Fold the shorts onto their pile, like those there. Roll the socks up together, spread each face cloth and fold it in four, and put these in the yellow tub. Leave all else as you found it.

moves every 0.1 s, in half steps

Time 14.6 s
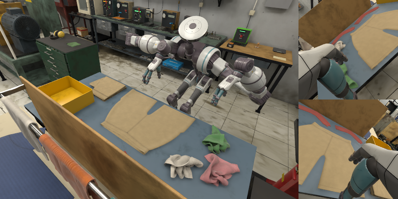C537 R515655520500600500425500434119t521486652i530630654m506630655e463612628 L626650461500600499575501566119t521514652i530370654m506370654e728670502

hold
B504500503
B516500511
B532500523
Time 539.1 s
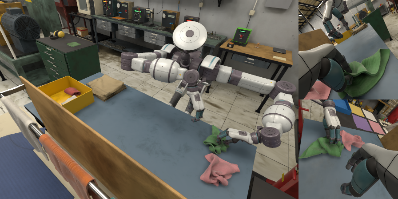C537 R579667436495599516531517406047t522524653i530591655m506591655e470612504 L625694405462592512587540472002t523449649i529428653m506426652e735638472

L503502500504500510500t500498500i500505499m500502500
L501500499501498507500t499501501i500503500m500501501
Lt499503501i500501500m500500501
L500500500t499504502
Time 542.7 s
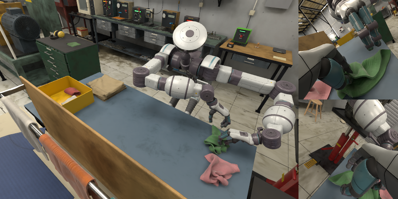C537 R625684438502600499593498463053t521521653i530595655m506595655e492632487 L625694405458590513586544473000t522450652i530430654m506433653e735638473

R503518508501508499500
R504522510500510497500i500499500m500499500
R503528508499508499500
R501530504
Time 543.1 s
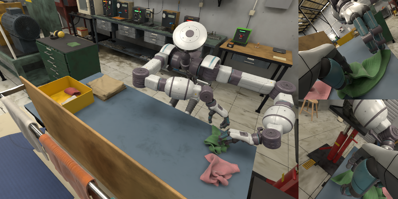C537 R626689440503600498590497458053t521521653i530594655m506594655e491634487 L625694405458590513586544473000t522450652i530430654m507433653e735638473

R500530503500502500500e500510500
R500530500t500501500m500499500e500510500
R500530500
R500528500
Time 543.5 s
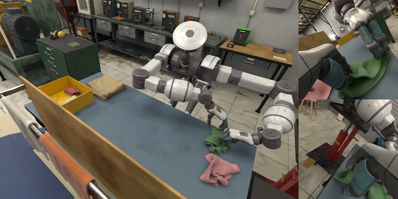C537 R626694440503600499590497457052t521522653i530594655m506594655e491636487 L625694405458590513586544473000t522450652i530430654m507433653e735638473

R500526500
R500522500
R500516500
R500510500t500501500i500498500m500499500e499526501
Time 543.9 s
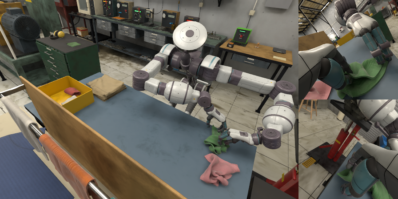C537 R626699440503600499590497457051t521522653i530594655m506593655e491639487 L625694405458590513586544473000t522450652i530430654m507433653e735638473

R499506499t500502500
R497506500t500507499i500496499m500498499
R497504500500500500500t500502500i500498500m500498500
R497504503t500504500i500496500m500496500
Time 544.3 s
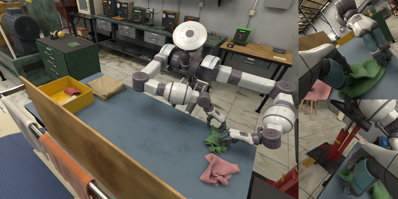C537 R626700440504600498590496457044t522526653i530590654m506592654e491642488 L625694405458590513586544473000t522450652i530430654m507433653e735638473

R496502501500500500500t500503500i500496500
Rt500504500i500495500m500496500
R497504500500500500500t500504500i500496500m500496501
R497504500t500504500i500496500
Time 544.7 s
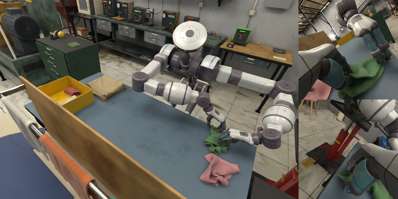C537 R625700441504600498590495457036t522530653i530585655m506587654e490643488 L625694405458590513586544473000t522450652i530430654m507433653e735638473

R496504501t500504500i500496500m500496500
R496504501501500499500t500502500i500498500m500499500
R496504501500500497500t501513497i500492498m500495499
Rt502524493i500485496m500492498
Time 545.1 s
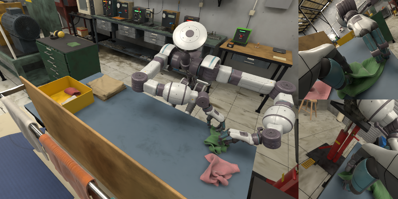C537 R625700441505600497590494457026t522536653i530580654m506584654e489644489 L625694405458590513586544473000t522450652i530430654m507433653e735638473

R496502501t502526491i500483494m500490497
R497502500500500500500t501518494i500488496m500492498
R497502500499500499500i500490497m500494499
R499502501t501513495i499489497
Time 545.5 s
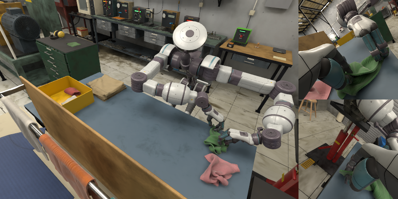C537 R624700441506600497590493457001t523551649i530572652m506574651e488644489 L625694405458590513586544473000t522450652i530430654m507433653e735638473

R497500503500500497500t501514494i499487496m500496499
R499500501t501513495
Rt501511496i500489497m500497500
Rt501513496i500488496m500497500
Rt502517494i500485495m501495499
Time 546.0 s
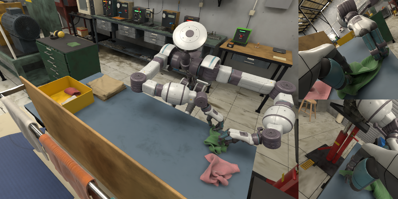C537 R624700441507600497590492457000t523551650i530571653m506571652e487645490 L625694405458590513586544473000t522450652i530430654m507433653e735638473

hold
Rt502518493i499484494m500495499
Ri499483494
Rt502519492m500494498
Ri500482493
Rt502520492m501494498
hold
Ri499482493
Rt502521492
hold
Ri499481492m500494497
Rt502521491m500493497
hold
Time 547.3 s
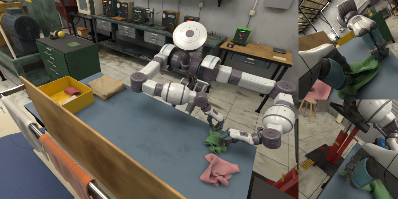C537 R624700441507600497590492457000t523552651i531571654m506568653e487645490 L625694405458590513586544473000t522450652i530430654m507433653e735638473

hold
R500500500 L500498500
R500494500 L500494500
R500486500 L500488500500502500500
R499480501i498480492 L500482500
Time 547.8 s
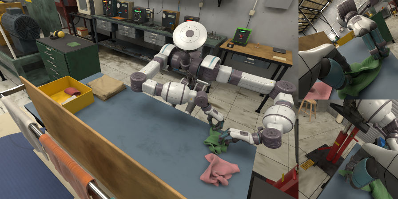C537 R624698441507600497590492457000t523552651i531571654m506568653e487644490 L625693405458590513586544473000t522450652i530430654m507433653e735638473

R497474500 L499478501
R494470500 L499474501
R494466500t502522491 L497470503
R492464503 L496468501500498500500
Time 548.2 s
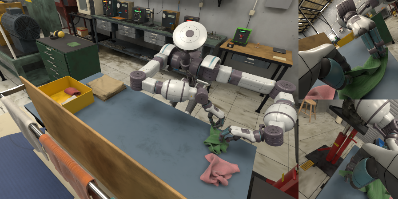C537 R623692441507600497590492457000t522552651i529571655m505568653e486641490 L625687405458590513586544473000t522450652i530430654m507433653e736638473

R486460503500500503500e490468504 L493464501500496497500
R477454506i500479492e487462507 L487458502499492493500
R469450509501498504500m501493497e479462513 L480452503497488489500
R460448512504496504500e476466516 L475450506497486486500e501500504
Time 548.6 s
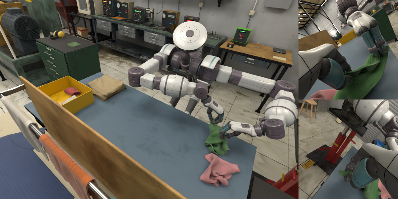C537 R619684442505600497590494457000t522552652i529570655m506567653e483635492 L623680405461592510589540477000t522450652i530431654m507433653e736638475

R453444513503496506500t502523490 L469448506497482483500
R449446512503496506500 L468446505496480482500
R446442512503496506500 L466444503497480483500
R444444512504496504500 L463444503497480483500
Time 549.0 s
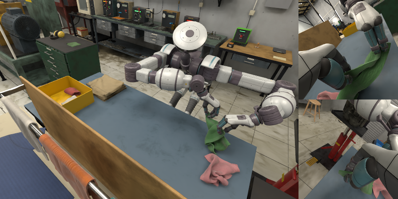C537 R608671445502600499592498460000t522552652i529570655m506567653e477629496 L616668406473596504596527490000t521450652i530431654m507433653e736637474

R444446512503496503500 L463446503497482486500
R445448510503496503500e466472529 L463450503497484489500
R444448509 L460450503499484493500
R443444506501496501500i500479491 L458448503500484494500
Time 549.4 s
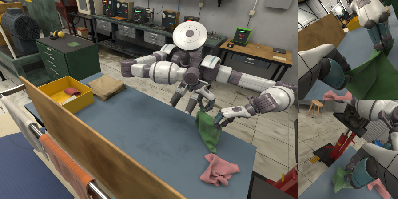C537 R596661447500600500592500462000t523552652i529570655m506567653e470624502 L609658407481598500598519501000t521450652i530431654m507433653e733635469

R438446506 L456448502500484494500
R436442505500496500500 L452446500500486494500
R435442503500496500500e466482534 L446446500500486494500
R431442502501496501500e469478534 L446446500500486494500
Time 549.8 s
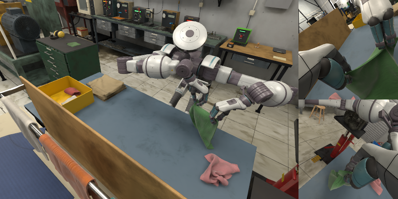C537 R583649448501600499594499465000t523552652i530570655m506567653e462621509 L599647407485599498598515511000t521450652i530431654m507433653e727634460

R429444501501496501500 L443448500500484494500
R428446502501496501500 L442450499501484496500
R426452501 L438454498500486497500
R424456498501498501500 L439456496500486497500
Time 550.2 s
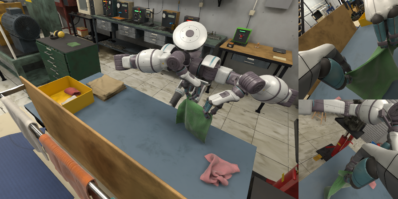C537 R571640448500600499594499467000t523552652i530570655m506568653e456619516 L589639407488599498597513520000t521450652i530431654m507433653e718632449

R424460495501498501500e475492531 L439462496499486496500
R424466495501498501500e473494533 L439468496500486494500e442480451
R424472495e475496534 L441474495500488494500e442476454
R422480494e476498533 L441480492500488497500e445476459
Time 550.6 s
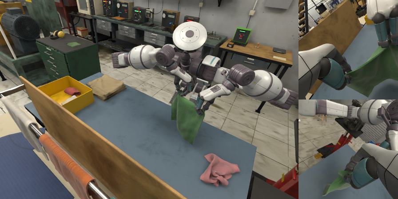C537 R553632447500600500595499468000t523552652i530570655m506568654e451619523 L575631407491600497595509530000t521450652i530431654m507433653e706628438

R421484492 L441486492500488497500
R421490489501500501500 L441490492500488497500
R418490487 L439490491501488496500
R415490484 L439492488501490496500
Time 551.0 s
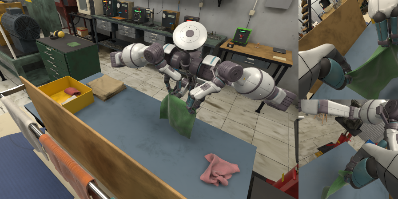C537 R538629444501600500595499468000t523552652i530570655m506569654e447620528 L562629406494600498592506539000t521450652i530431654m507433653e694625430

R414492482e483500526 L438492486500490494500
R412492481 L438492486499490496500
R411492480 L435494486500490497500
R411494477 L433496485500490497500e433474474
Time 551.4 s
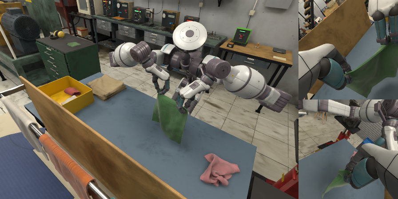C537 R521628440501600500595499468000t523552652i530570655m506568653e444621532 L549627404496600499589504545000t521450652i530431654m507433653e681621423

R409496472 L432498484501490496500
R409496472e494496511 L433496485501490496500
R418496475 L440500486500492497500
R429498478 L450500488500494497500
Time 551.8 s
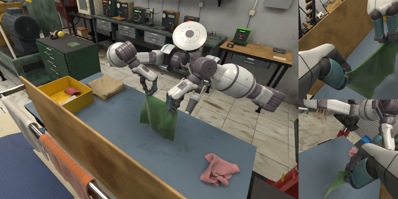C537 R503627435501600500595499468000t523552652i530570655m506568653e443622534 L536627401499600499586501550000t521450652i530431654m507433653e667617418

R449498483 L466500489
R465500488 L477502492500496500500
R480500495 L490502493
hold
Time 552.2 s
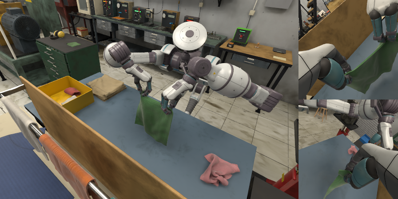C537 R497627433501600500595499468000t523552652i530570655m506569653e443622533 L531626400499600500585501553000t521450652i530431654m507433653e660616417

hold
hold
hold
hold
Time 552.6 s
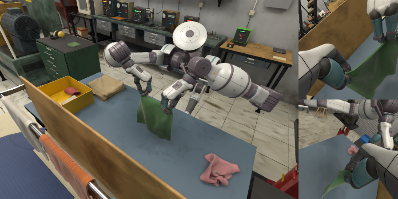C537 R497627433500600500595500468000t523552652i530570655m506569654e443622533 L531626400499600500585501553000t521450652i530431654m507433653e660616417

hold
hold
hold
hold
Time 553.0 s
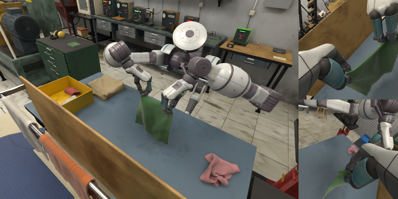C537 R497627433500600500595500468000t523552652i530570655m506569654e443622533 L531626400499600500585501553000t521450652i530431654m507433653e660616417

hold
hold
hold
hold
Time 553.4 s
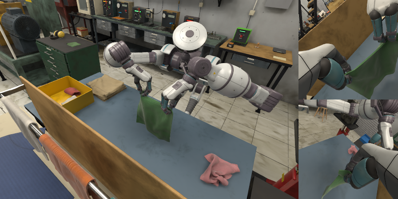C537 R497627433500600500595500468000t523552652i530570655m506569654e443622533 L531626400499600500585501553000t521450652i530431654m507433653e660616417

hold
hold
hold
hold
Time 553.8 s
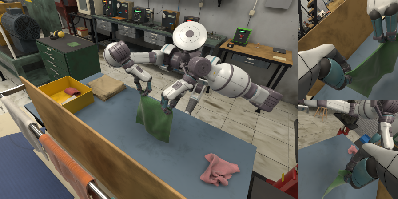C537 R497627433500600500595500468000t523552652i530570655m506569654e443622533 L531626400499600500585501553000t521450652i530431654m507433653e660616417

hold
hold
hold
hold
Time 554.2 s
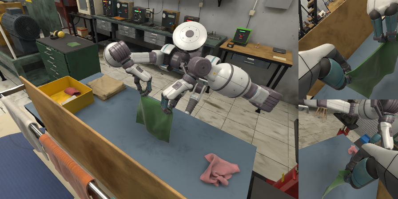C537 R497627433500600500595500468000t523552652i530570655m506569654e443622533 L531626400499600500585501553000t521450652i530431654m507433653e660616417

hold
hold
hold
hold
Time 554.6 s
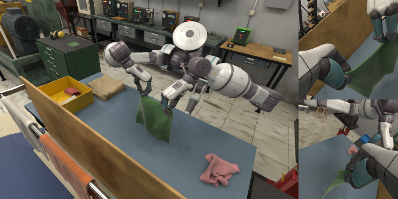C537 R497627433500600500595500468000t523552652i530570655m506569654e443622533 L531626400499600500585501553000t521450652i530431654m507433653e660616417

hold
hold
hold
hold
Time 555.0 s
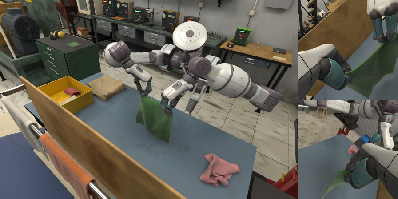C537 R497627433500600500595500468000t523552652i530570655m506569654e443622533 L531626400499600500585501553000t521450652i530431654m507433653e660616417

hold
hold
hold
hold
